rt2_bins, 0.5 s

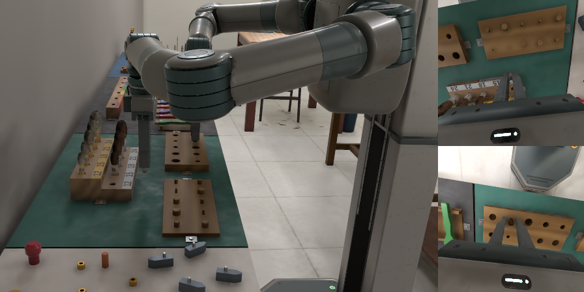R 422 -224 44, 0 0 -100, -1 100 0, 29. L 555 117 93, -1 0 -100, -1 100 0, 11. Base. Camera 489 1169 522, -10 -93 -34, -100 8 5

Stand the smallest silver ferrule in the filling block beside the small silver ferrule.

0 128 128 128 128 128 128 197 171 126 113 128 128 128 255 128 128 128
